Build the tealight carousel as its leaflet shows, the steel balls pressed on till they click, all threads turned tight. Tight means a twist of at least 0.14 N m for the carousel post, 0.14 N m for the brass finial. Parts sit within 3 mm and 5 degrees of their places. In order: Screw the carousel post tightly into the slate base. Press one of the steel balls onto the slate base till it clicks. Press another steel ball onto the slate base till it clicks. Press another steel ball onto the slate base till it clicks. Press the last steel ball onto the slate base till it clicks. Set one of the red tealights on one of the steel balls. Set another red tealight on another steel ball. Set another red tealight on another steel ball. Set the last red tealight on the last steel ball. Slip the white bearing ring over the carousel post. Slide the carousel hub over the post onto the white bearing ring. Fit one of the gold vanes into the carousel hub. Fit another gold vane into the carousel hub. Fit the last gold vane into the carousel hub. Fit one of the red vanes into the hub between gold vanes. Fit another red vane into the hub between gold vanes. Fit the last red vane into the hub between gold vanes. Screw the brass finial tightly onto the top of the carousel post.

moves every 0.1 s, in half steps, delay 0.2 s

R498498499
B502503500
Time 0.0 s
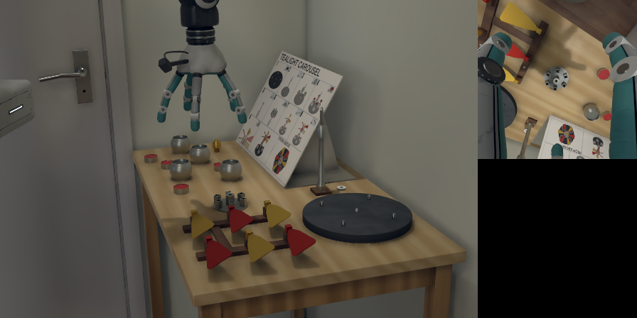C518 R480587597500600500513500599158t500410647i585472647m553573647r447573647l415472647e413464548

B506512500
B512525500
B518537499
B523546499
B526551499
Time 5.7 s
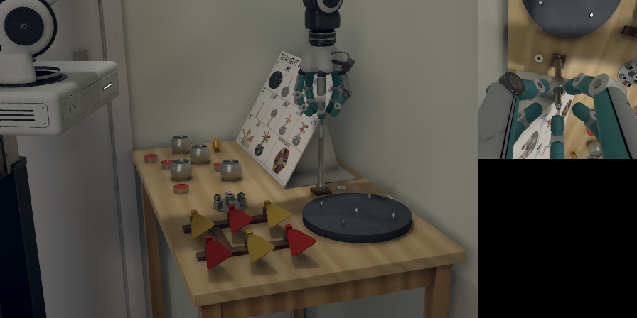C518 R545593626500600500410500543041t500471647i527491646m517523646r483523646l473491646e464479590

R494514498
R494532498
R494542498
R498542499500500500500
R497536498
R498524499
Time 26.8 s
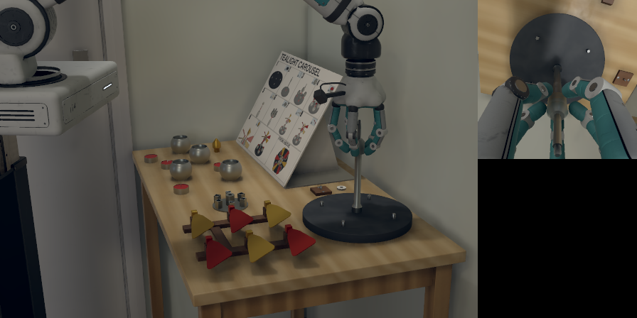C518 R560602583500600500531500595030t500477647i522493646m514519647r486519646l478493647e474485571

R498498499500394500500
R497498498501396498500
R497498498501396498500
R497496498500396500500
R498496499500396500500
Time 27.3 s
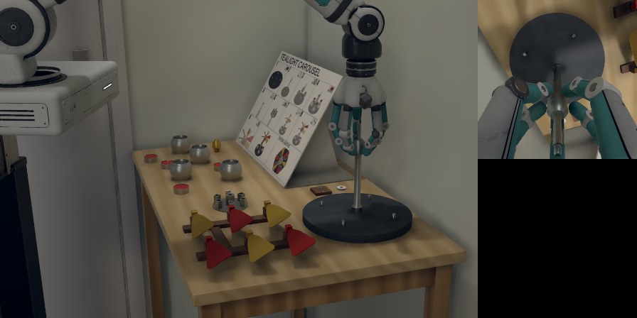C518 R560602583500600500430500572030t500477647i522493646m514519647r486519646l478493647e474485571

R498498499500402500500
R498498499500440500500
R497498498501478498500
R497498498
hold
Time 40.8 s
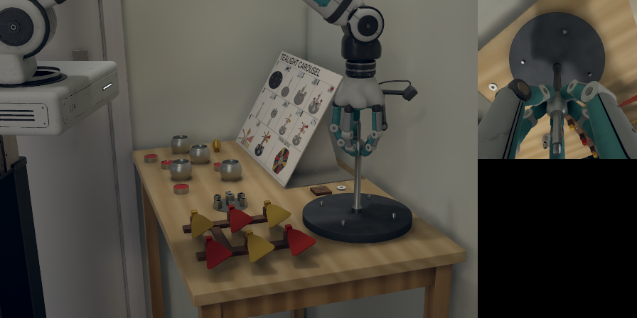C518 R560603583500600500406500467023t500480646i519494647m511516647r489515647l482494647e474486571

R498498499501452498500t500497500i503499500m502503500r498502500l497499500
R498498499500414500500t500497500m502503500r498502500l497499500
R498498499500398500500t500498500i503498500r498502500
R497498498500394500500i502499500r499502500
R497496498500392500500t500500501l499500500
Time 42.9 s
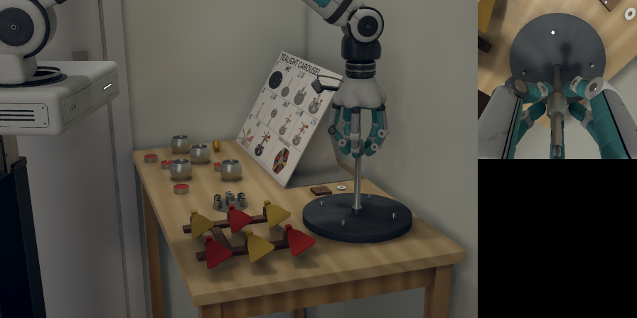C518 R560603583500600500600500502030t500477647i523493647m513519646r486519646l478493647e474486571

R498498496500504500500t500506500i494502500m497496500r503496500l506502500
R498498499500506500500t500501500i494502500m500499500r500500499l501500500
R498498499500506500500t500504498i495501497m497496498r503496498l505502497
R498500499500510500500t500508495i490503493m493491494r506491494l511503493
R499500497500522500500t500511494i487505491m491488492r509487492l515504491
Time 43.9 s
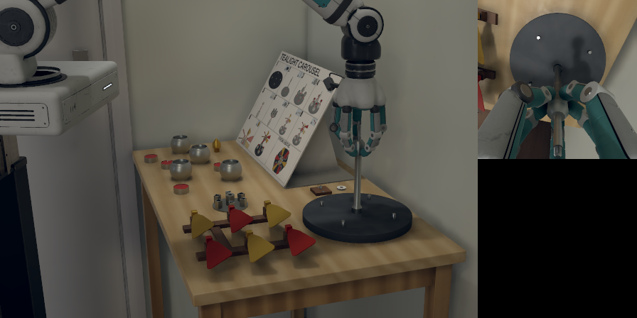C518 R560603583500600500585500447020t500483647i517494647m511515647r489516646l483495647e474486571

R498496496501596498500
R498496496500596500500l515504492
R497494498500594500500
R497494498500594500500
R498494496500588500500i486508491m488490491r505486492l515502492
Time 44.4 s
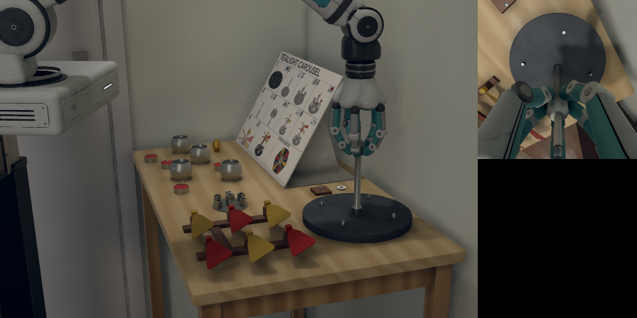C518 R560603583500600500512500401020t500483647i517493647m512514646r491516646l483496646e474485571

R498494496500556500500i486510491m486491491l515500492
hold
R498494496500504500500i487512491m484492492r502485493l515498492
hold
R498494496500504500500i487513491r501484493l516497492
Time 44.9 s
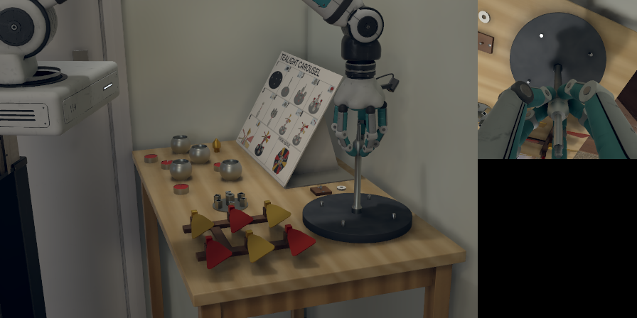C518 R560603584500600500471500404020t500483647i516492647m514513646r492516646l483497646e474485571

R498494496500522500500
R498494496500542500500i487514491m483493491l516496492
R495494497500550500500
R495494497498550499500t501511494i489516491m482495492r499482492l518493492
R495494497498532499500
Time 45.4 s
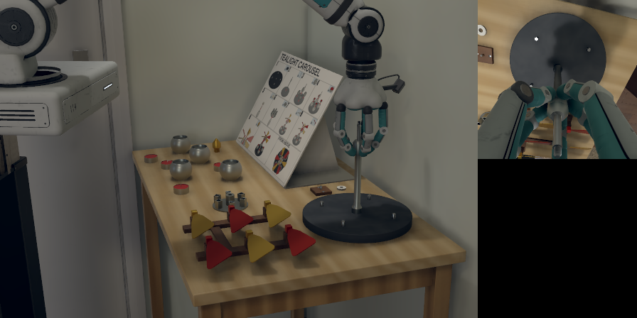C518 R560603584500600501448500414020t500483647i515491646m514512646r493517646l483496646e474485571

R495496497500512500500
R495496497
Rt501511494i490515492r500482492l516503491
Rt501508495i491506494m491493494r504489494l510505494
Rt500503498i496499498m496499498r500495498l503502498
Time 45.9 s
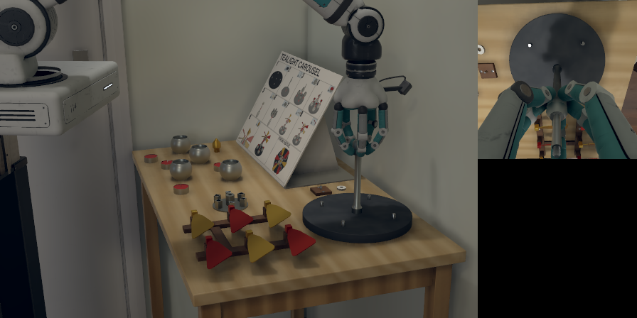C518 R560603583500600500437500422019t500483647i516496646m511513646r491516646l486488646e474485571

R494496498500500500500t500499500i499497500m501500500r500501500l499500500
R494496498500498500500i499497500m500501500
R496496499500496500500i499497500m500501500r499501500
R496498499500496500500t500500499i500497500m500502500r499501500l499501500
R497496498500496500500t500498499i501497499m501503500r498503500l497500500
R497478498t500494499i506497499m503507500r495505500l492501500
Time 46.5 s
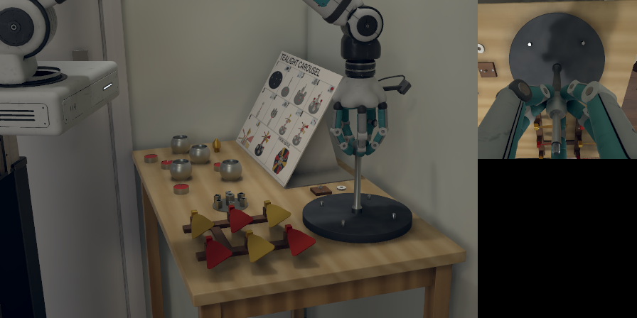C518 R560603583500600500438500421023t500480647i518494647m513514646r490517646l484487647e474485571

R498456499t500490499i510496499m505509500r493507500l489501500
R498432499t500489500i513497500m506510500r492508500l487501500
R494420501t500489500i512497500m507510500r492509500l488500500
R488432511t500490500i511498500m507510500r492509500l488499500
R475456526500498500500t500490500i511497500m507510500r492510500l488498500
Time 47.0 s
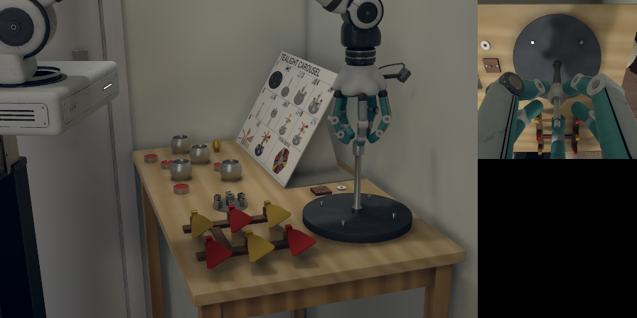C518 R560595583500600500439500421042t500470646i527490646m517522646r484524646l474489647e471481571

R457484548500490500500t500492500l491498500
R442504564500478500500r497504500
R431520572500466500500
R429528572502458501500
R428532570501456503500
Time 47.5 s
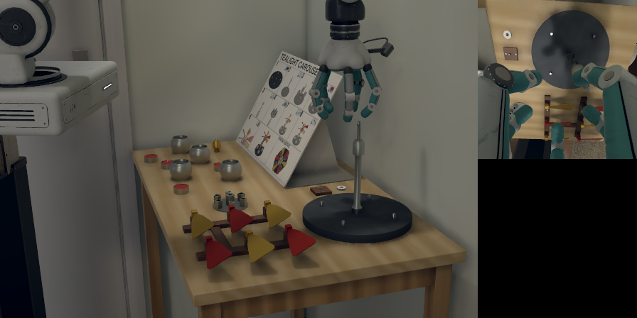C518 R549586595501600500449500414071t500456646i541486646m526535646r474536646l459486647e462471576

R428534567500456500500
R426536566500456500500
R426536566502454501500
R426536566502454501500
R426538566500456500500
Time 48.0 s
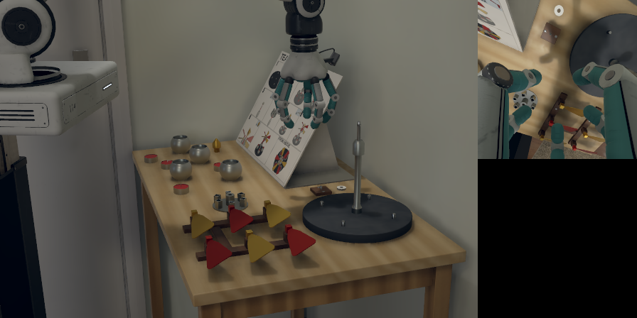C518 R530596614500600499488500401072t500456646i541486646m526535646r474536646l459486647e456469585

R426538566500456500500
R426536566502454501500
R426536566502454501500
R428536567502456501500
R428538567500456500500
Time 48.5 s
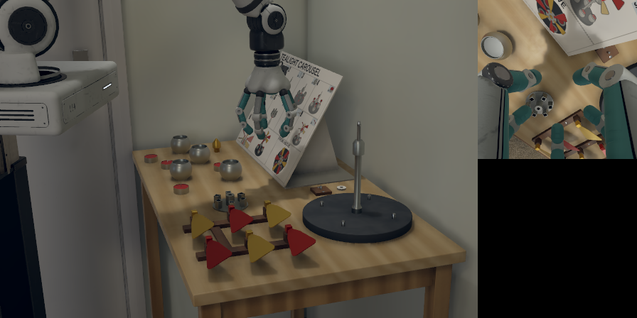C518 R510607633500600500531500405072t500456646i541486646m526535646r474536646l459486647e451470596

R430538566500458500500
R439540560503468499500
R451544551503480499500
R470544530502490501500
R488538511
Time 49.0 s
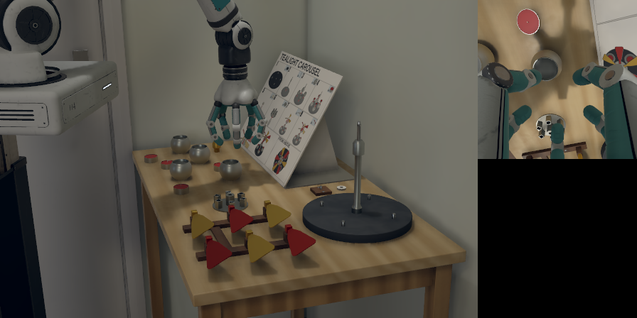C518 R494617649500600499561499421072t500456646i541486646m526535646r474536646l459486647e448474606

R496522499
hold
R498498499
hold
R498500499
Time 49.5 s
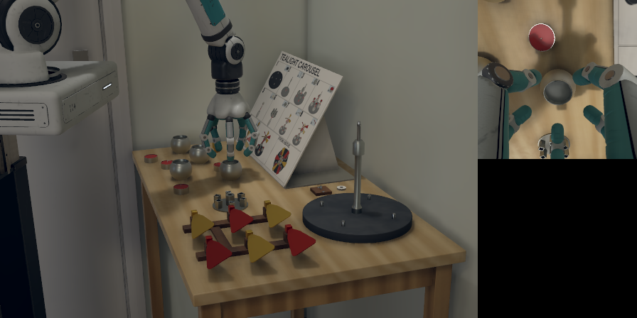C518 R490625654500600500565500424072t500456646i541486646m526535646r474536646l459486647e449479611

R498512496
R498528496
R498538499
R498540499
R498532499
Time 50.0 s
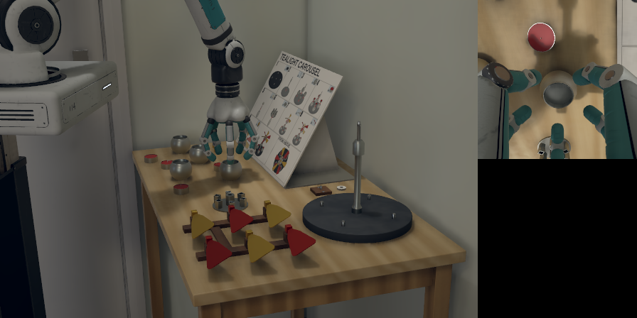C518 R490629653500600500565500424072t500456646i541486646m526535646r474536646l459486647e451483613

R498522496
R497510498
R498502499
hold
hold
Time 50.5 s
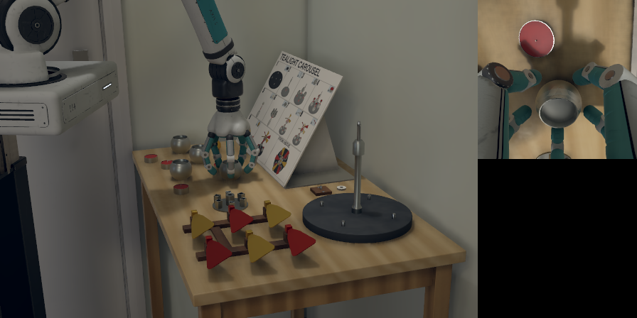C518 R490636653500600500565500424072t500456646i541486646m526535646r474536646l459486647e453486615

Rt500501500i499501500m499500500r501499500l502501500
Rt500504500i496502500m497497500r503496500l505502500
hold
Rt500504500i496501500m498497500r502496500l505502500
Rt500504500i496501500m498497500r502496500l505502500
Rt500504500m498497500r502496500l505501500
Rt500504500i496501500m498497500r503497500l505501500
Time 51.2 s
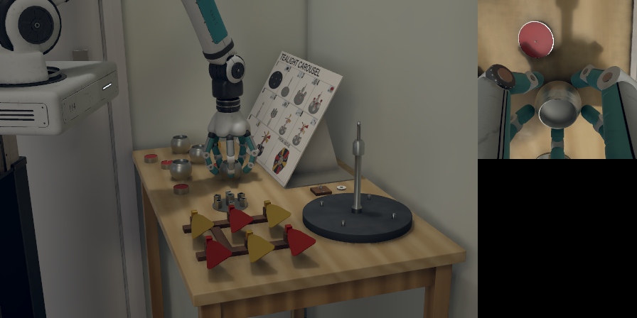C518 R490636653500600500565500424063t500461646i537488646m523532646r477532646l464488647e453487615

Rt500504500i496501500m498497500r503497500l505501500
Rt500504500m497497500r503496500l500501500
Rt500499500i499500500m499500500r501499500l502501499
Rt500511496i484505494m490486494r510486493l518506492
Rt500523489i469510483m481473483r520473482l533511481
R498496499t500530483i459513473m475465474r525466473l541513472
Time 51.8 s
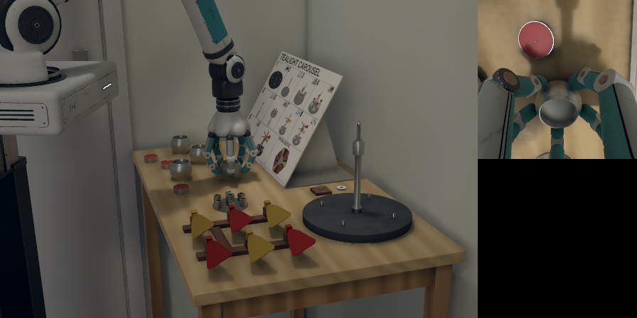C518 R490636653500600500565500424055t500465647i534489647m522530647r479529647l467489647e453486615

R498480496l540513473
R499462487m475467475r524468475
R505454460t500528485i461513475l539512474
R515458432500498500500
R535466417500486500500
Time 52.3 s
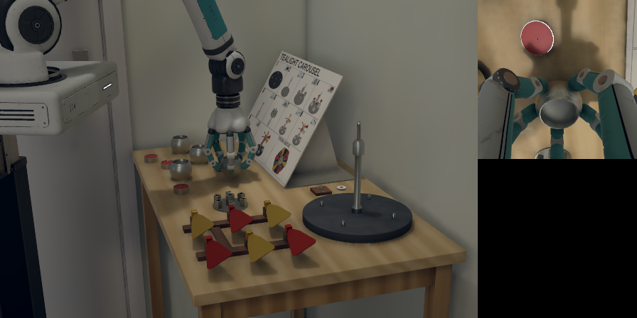C518 R491631652500600500565500424051t500468645i533489646m521528646r480527646l470491646e452481611

R554472414498470499500
R571480420498452499500
R582486430500438500500
R590490443500430500500
R594490451498428499500
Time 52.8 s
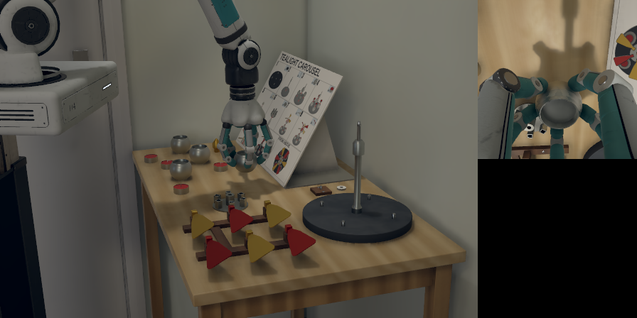C518 R502624632500600500579500439051t500468645i533490646m521528646r480527646l470491646e456476600

R600490457498428499500
R602492461498430499500t500527485m475467474r525468474l539511474
R603494466498438499500
R602496471501450498500
R602496471501470498500
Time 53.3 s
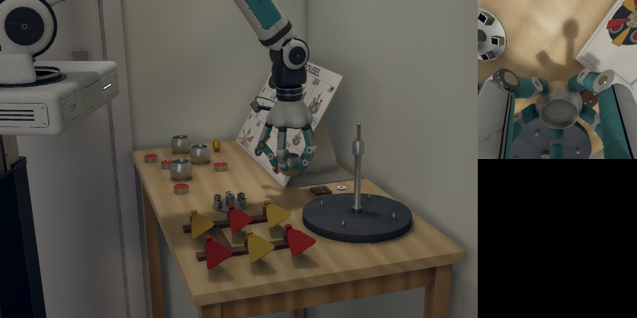C518 R532622618500600500600500506051t500468645i533490646m521528646r480526646l470490646e469486590

R604496469
R603496466
R596498462
R573500450i461512474r526469474
R546504447
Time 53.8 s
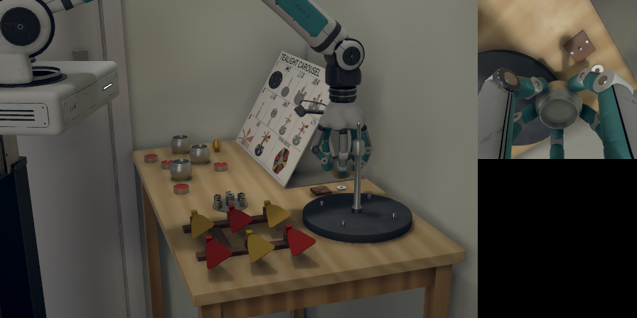C518 R558622611499600500597501525051t500468645i533490646m521528646r480526646l470490646e478500586

R520514460
R502522479
R496514495
hold
hold
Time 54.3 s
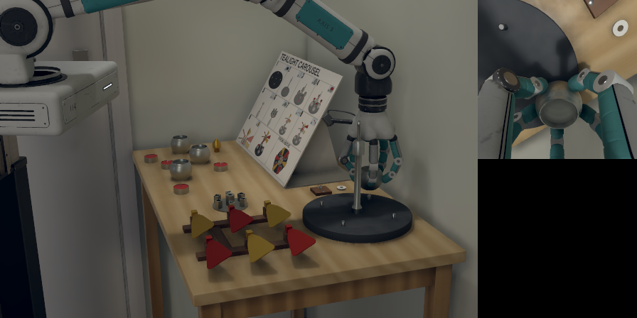C518 R569625601500600500597500524051t500468645i533490645m521528646r480527646l470490646e483510580

hold
R498508496
R498516496
R498518496
R498514499
R498514499
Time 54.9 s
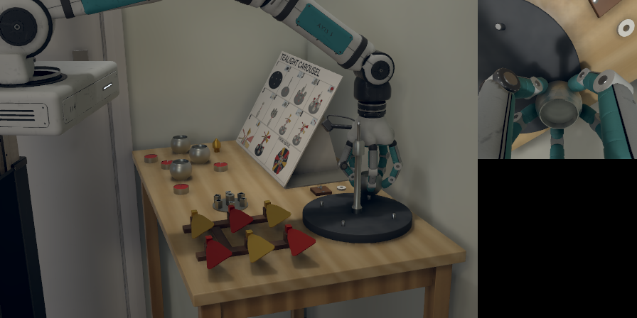C518 R569628601500600500597500524051t500468645i533490645m521528646r480527646l470490646e484512580

R497514498
R497514498
R497520498
R497520498i461513475r527469475l539511475
R497518498t500528485m476467476r524468475l539513474
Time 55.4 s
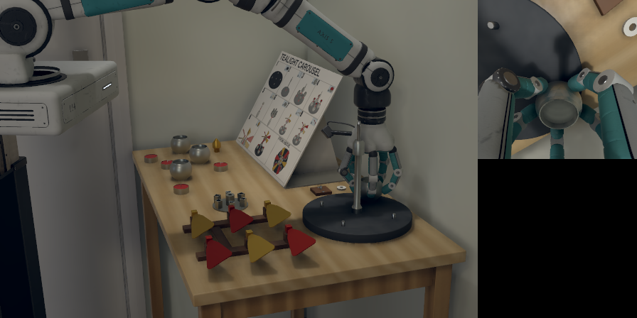C518 R569631601501600500597499524051t500468645i532489645m521528645r480526645l470490645e485515581

R497506498
R497494498
R497492498
hold
hold
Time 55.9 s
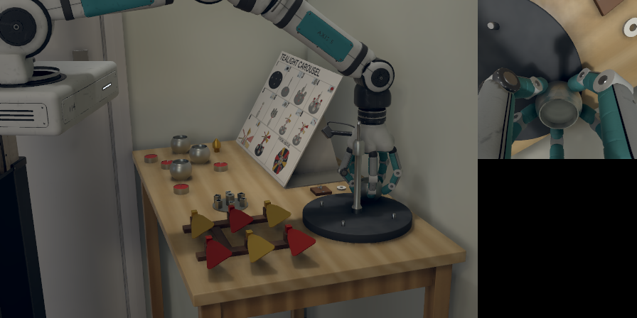C518 R569631601500600500597500524050t500468645i532489645m521528645r480526645l470490646e484514581

R497494498500498500500t500515493i478507490m486482490r514482490l522507489
Rt500499500i499500500m500499500r500499500l501500500
R497494498500496500500i500499500m501500500r500501500l499500500
Ri500499500
R497496498500496500500t500500499i500500499m500500499r500500499
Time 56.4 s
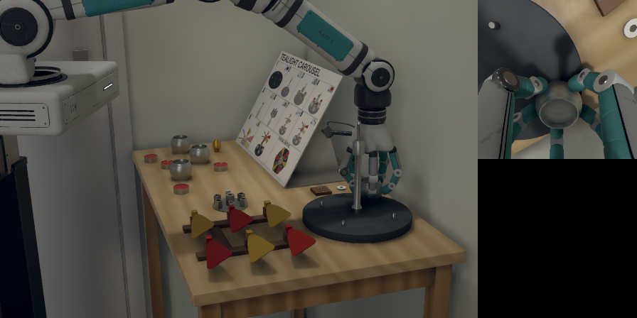C518 R569631601500600500597500525052t500467645i533490646m521529646r479527646l469490646e484514581

R498494499t500499500l500500499
R498478499t500495500i504499500m502503500r498503500l496499500
R497456501500498500500t500492501i507497500m504506500r495507500l489496500
R494430501500490500500r496507501l491497501
R492408504500480500500t500495501i504498501m502503501
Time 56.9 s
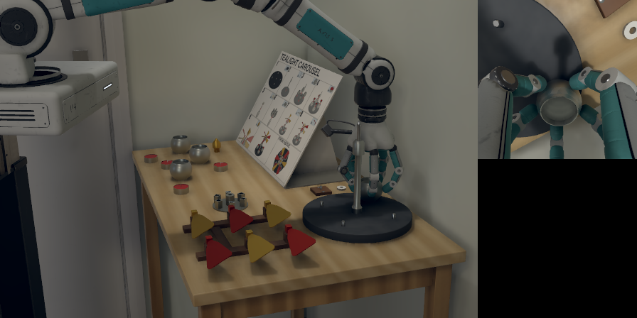C518 R569628600500600500596500528059t500463645i536488646m523531646r478529646l466489646e484511580

R480400515500472500500
R464404528500468500500
R445420542500466500500
R432436550500464500500
R422454558499464502500
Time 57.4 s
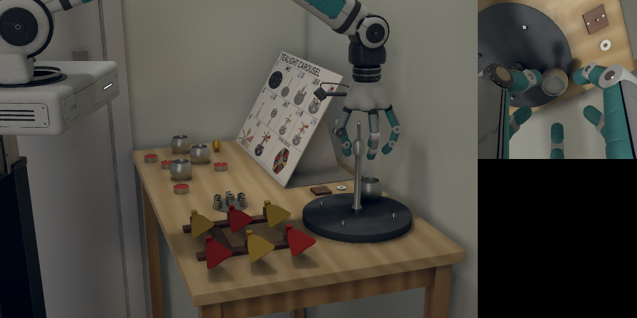C518 R564604605501600500587499549071t500457646i542486647m526536647r474535647l459487647e475491582

R418466560499464502500
R415478563500464500500
R415484563502464501500
R413492564501466503500
R413498564499466502500
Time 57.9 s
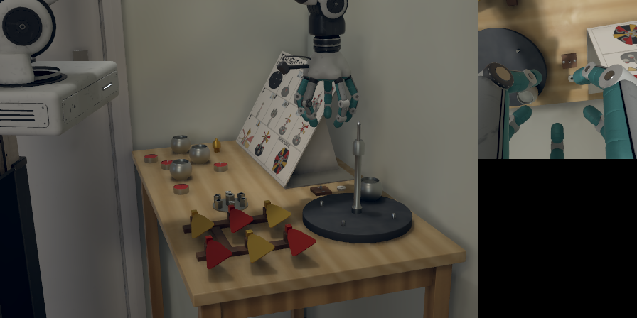C518 R542595622501600500566499575071t500457646i542486647m526536647r474535647l459487647e462476589

R412502565500464500500
R413504567502464501500
R416508566502466501500
R416510566500466500500
R418512567500464500500
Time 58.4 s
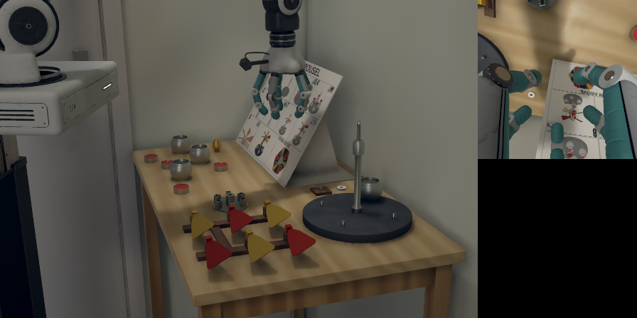C518 R519596640500600500537500593071t500457646i542486647m526536647r474535647l459487647e451470596

R418514567502464501500
R419518568502464501500
R421518569500464500500
R421520569500466500500
R420522571502466501500
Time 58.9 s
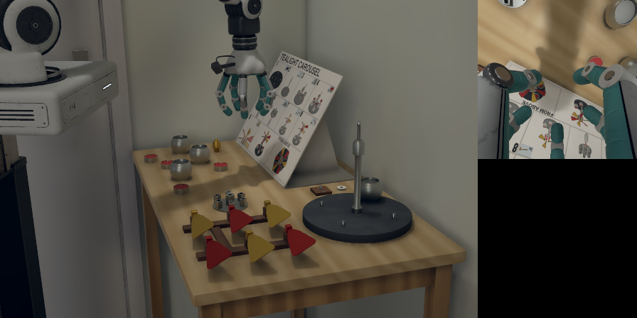C518 R497600659501600500504500600071t500457646i542486647m526536647r474535647l459487647e443470606

R423524571502464501500
R426524573500466500500
R428524574500480500500
R428526574502492501500
R429530575
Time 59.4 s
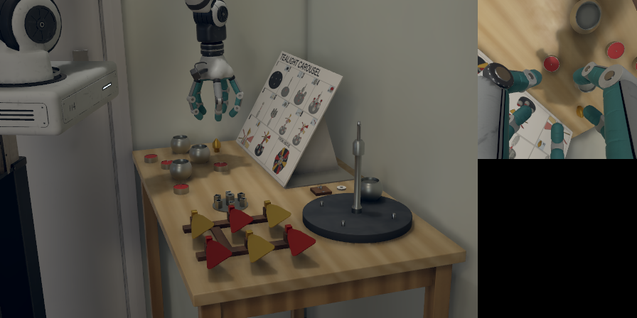C518 R477607679501600499473501596071t500457646i542486647m526536647r474535647l459487647e435475618

R432530577
R437532578
R441534579
R449536571
R461534561
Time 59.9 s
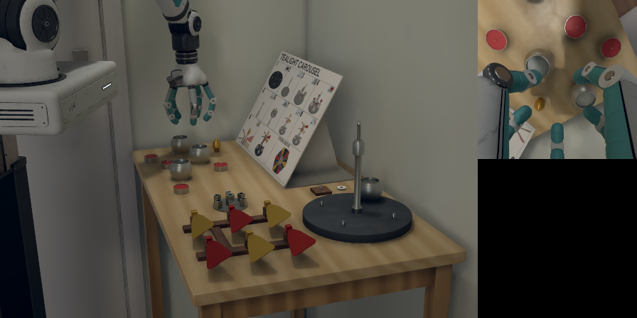C518 R459616701500600500472500596071t500457646i542486647m526536647r474535647l459487647e428487631

R478532536
R492530512
R499518502
hold
hold
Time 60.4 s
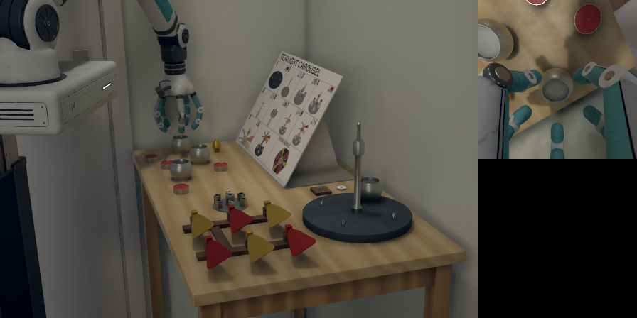C518 R452624712500600500472500596071t500457646i542486647m526536647r474535647l459487647e426496637

hold
hold
hold
R502498497
hold
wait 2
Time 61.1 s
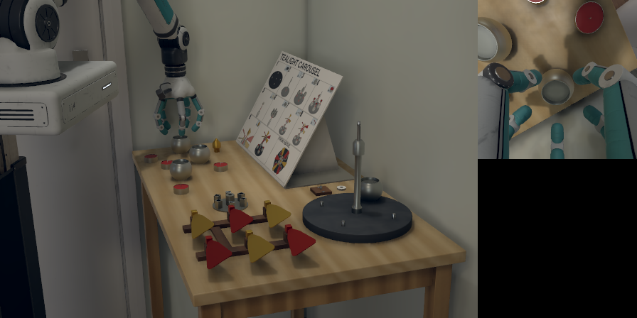C518 R452625712500600500472500596071t500457646i542486647m526536647r474535647l459487647e426497637

R499514497
R501530498
R501538498
R500538500
R499532497
R499522497
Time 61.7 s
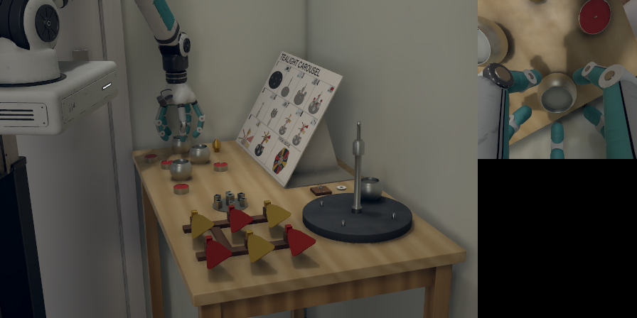C518 R453632712500600500472500596071t500457646i542486647m526536647r474535647l459487647e427502640

R499510497
hold
hold
Rt500501500i498501500m499498500r501499500l502500500
Rt500504500i495502500m497496500r503496500l505501500
Rm497496500
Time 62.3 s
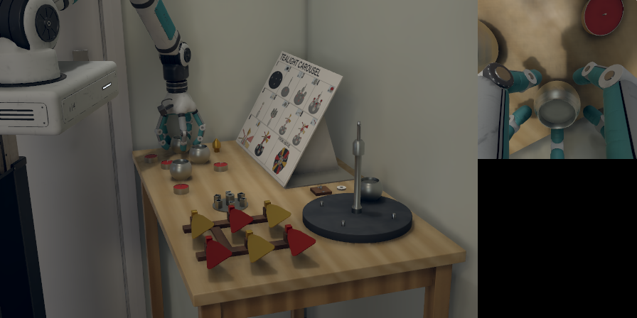C518 R453636712500600500472500596071t500457646i542486647m526535647r474535647l459487647e428504640

Rt500504500i495502500m497496500r503496500l505502500
Rt500504500i495502500m497496500r503496500l505502500
Rt500504500i495502500m497496500r503496500l505502500
Rt500504500i495502500m497496500r503496500l505502500
Rt500504500i495502500m497496500r503496500l500501500
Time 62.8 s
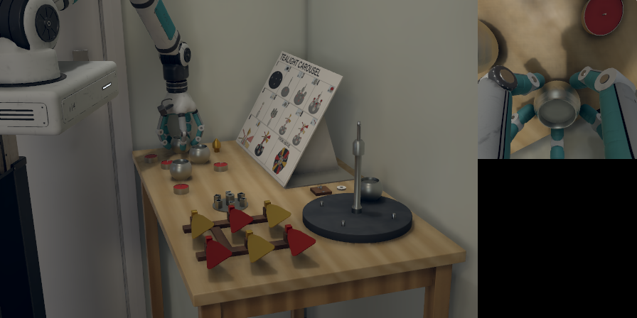C518 R453636712500600500472500596057t500463646i534489647m521529647r479529647l466489647e428504640

Rt500501500i498500499m499498499r501499499l502501499
Rt500511495i482506492m489485492r511486492l518506492
Rt500523489i468510482m480473482r520473482l534511482
Rt500531483i459514472m475465472r525465473l542513472
R498494499t500529484m475466473r524466474l541513473
R498478499i460513473
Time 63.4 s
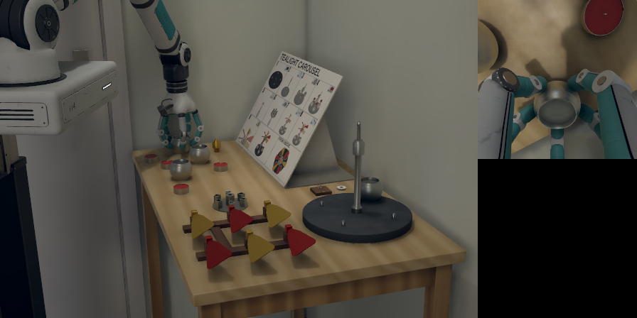C518 R453636712500600500472500596051t500466646i532490646m520527646r480527646l468490646e428505640

R498460496r524467475
R502454482m476466474
R511456466
R533456448
R555454434
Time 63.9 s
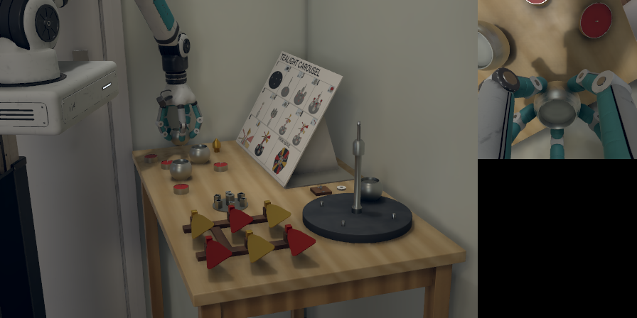C518 R453628709500600501472500596050t500467645i531490646m519527646r480527645l468490646e427496637

R567454427
R570454429
R572456430
R572456430
R574454432498502499500
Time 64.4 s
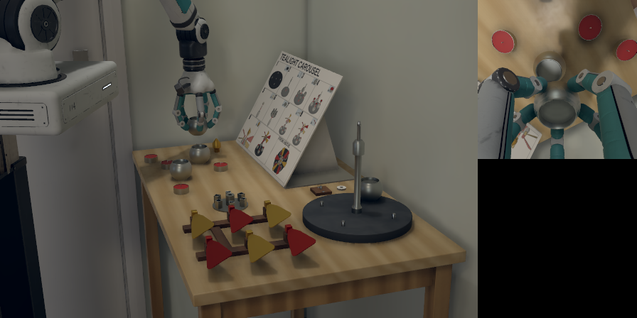C518 R469617692500600501472499596050t500467645i531490646m519527646r480527645l468490646e433485627

R574454432498504499500
R572456430498506499500
R574456432498506499500
R574458432500504500500
R574458432500504500500
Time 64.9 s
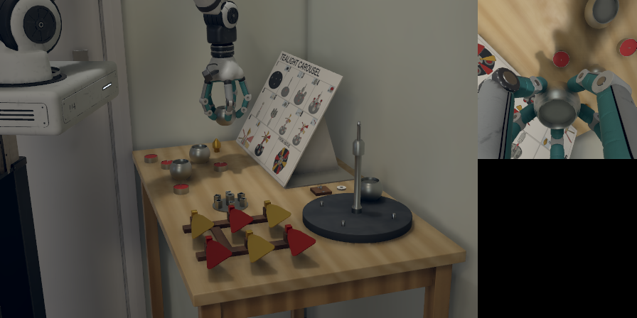C518 R491604672500600500475500597050t500467645i531490646m519527646r480527645l468490646e442474612

R574458432498506499500
R574458432498506499500
R572458430500504500500
R573460429500504500500
R573462429498506499500
